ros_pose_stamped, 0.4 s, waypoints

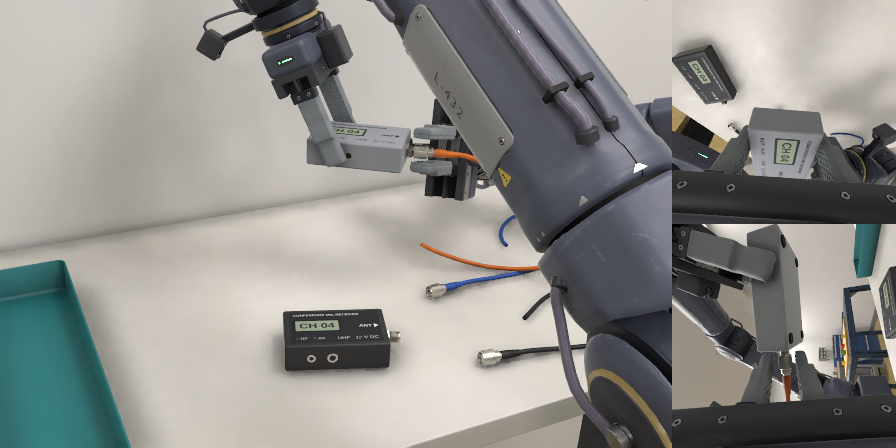R 530 102 964, -57 77 29, -23 18 -95, 24. L 580 175 967, -25 -33 -91, 79 -61 0, 65. Camera -168 535 1263, 82 -39 -43, -42 -91 2
right_pose: {position: {x: 0.5298, y: 0.1017, z: 0.9644}, orientation: {x: -0.574, y: -0.164, z: 0.281, w: 0.752}}
right_gripper: {position: 0.0239}
left_pose: {position: {x: 0.5804, y: 0.1753, z: 0.9674}, orientation: {x: 0.878, y: 0.429, z: -0.190, w: 0.095}}
left_gripper: {position: 0.0646}

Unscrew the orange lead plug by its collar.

right_pose: {position: {x: 0.5285, y: 0.1023, z: 0.9624}, orientation: {x: -0.572, y: -0.161, z: 0.283, w: 0.753}}
right_gripper: {position: 0.0000}
left_pose: {position: {x: 0.5807, y: 0.1752, z: 0.9677}, orientation: {x: 0.878, y: 0.429, z: -0.192, w: 0.096}}
left_gripper: {position: 0.0547}
